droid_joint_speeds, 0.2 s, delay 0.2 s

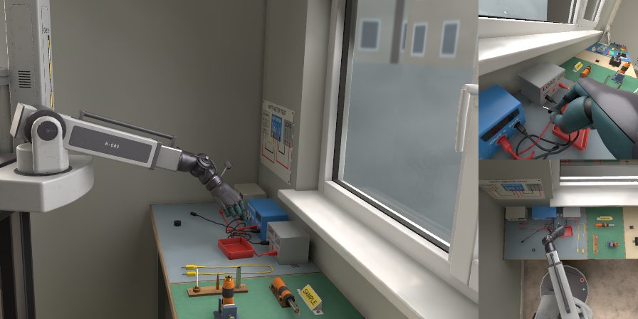R joints -38 72 64 -49 -56 125, 616 291 106, 41 28 -87, 57 -82 0, 0, tips 17 42 121, 16 63 122, 7 33 70, -8 29 64, -17 31 56. Torso joints 690. Base. Camera 767 -1365 678, -10 97 -22, 99 11 4

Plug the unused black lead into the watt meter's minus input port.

[0.13, 0.04, 0.047, -0.01, -0.23, 0.14, 1.00, 0.000, 0.000, 0.000, 0.000, 0.000, 0.000, 0.000, 0.000, 0.000, 0.000, 0.000, 0.000, 0.000, 0.000, 0.000, 0.000, 0.000, 0.000, 0.00]
